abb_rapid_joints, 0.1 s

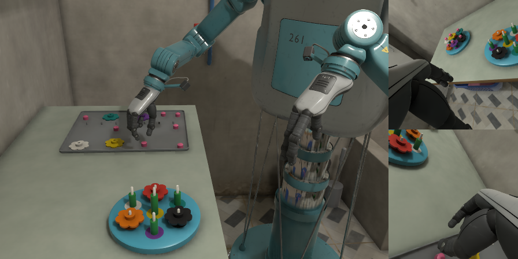R joints -5 49 -10 118 25 -60 33, 408 -341 843, 0 1 -100, 100 -2 0, 15, tips 16 25 124, 15 66 125, 6 44 74. L joints 37 29 -47 139 17 -113 58, 388 132 990, 0 0 -100, -100 0 0, 96, tips 15 12 123, 21 -106 124, 4 -106 125. Torso joints 352. Base. Camera 931 357 1290, -65 -61 -44, -69 72 2
T_ROB_R: MoveAbsJ [-5.0,48.6,-9.9,118.2,25.0,-60.0,33.4], vmax, fine, tool0;
T_ROB_R: g_MoveTo 14.6;
T_ROB_R: Set_thumb [15.6,25.1,124.0];
T_ROB_R: Set_index [15.5,65.6,125.2];
T_ROB_R: Set_middle [6.1,43.9,73.6];
T_ROB_L: MoveAbsJ [37.5,29.3,-46.6,139.1,17.3,-112.8,58.4], vmax, fine, tool0;
T_ROB_L: g_MoveTo 96.0;
T_ROB_L: Set_thumb [15.2,12.0,123.1];
T_ROB_L: Set_index [21.2,-105.7,124.2];
T_ROB_L: Set_middle [4.1,-106.2,125.3];
Set_torso [352.2];
Set_base [0.0,0.0,0.0];

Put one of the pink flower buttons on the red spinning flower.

T_ROB_R: MoveAbsJ [-11.9,50.2,-6.0,117.6,24.8,-55.0,34.2], vmax, fine, tool0;
T_ROB_R: g_MoveTo 15.3;
T_ROB_R: Set_thumb [15.5,25.4,123.9];
T_ROB_R: Set_index [15.2,67.9,125.2];
T_ROB_R: Set_middle [6.1,43.8,74.7];
T_ROB_L: MoveAbsJ [37.5,29.2,-46.6,139.1,17.3,-112.9,58.4], vmax, fine, tool0;
Set_base [0.0,-0.1,0.0];
